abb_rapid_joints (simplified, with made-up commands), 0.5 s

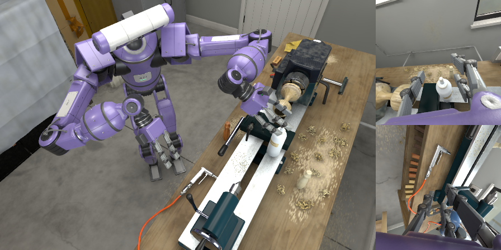R joints 92 55 -45 128 -123 90 -49, 571 11 208, 56 28 -78, 53 60 60, 24. L joints 81 93 -38 120 -139 103 89, 614 451 321, 55 67 -50, 77 -64 0, 73. Torso joints 422. Camera 1079 -7 1050, -60 13 -79, 28 96 -6
T_ROB_R: MoveAbsJ [92.2,54.6,-45.2,128.1,-122.7,90.0,-49.1], v10, fine, tool0;
T_ROB_R: g_MoveTo 24.2;
T_ROB_L: MoveAbsJ [81.2,93.5,-37.7,120.1,-138.6,103.4,88.9], v10, fine, tool0;
T_ROB_L: g_MoveTo 73.2;
Set_torso [421.5];

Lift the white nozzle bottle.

T_ROB_L: MoveAbsJ [76.4,92.4,-39.5,121.4,-142.3,101.1,93.3], v100, fine, tool0;
